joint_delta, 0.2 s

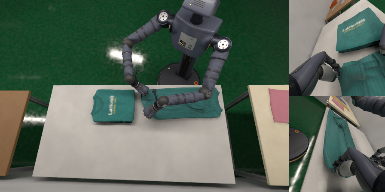R joints 62 36 -69 82 100 -72 -64, 530 -109 851, 0 0 -100, -19 98 0, 0, tips 13 37 126, 21 50 126, 4 52 126, -13 48 122, -27 49 109. L joints 62 16 -55 72 48 -68 13, 671 31 908, 0 0 -100, -85 52 0, 0, tips 15 -38 125, 22 -51 126, 6 -52 126, -12 -47 122, -28 -49 109. Torso joints 675. Base. Camera 891 233 2107, -25 -24 -94, -57 82 -6

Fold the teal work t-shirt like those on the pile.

R510516507549496498550500t505533486i498484493m500491496r500500500l500500500 L501502501504501497501500t506461478i497522490m499514493r500499500l500500500 B500500500
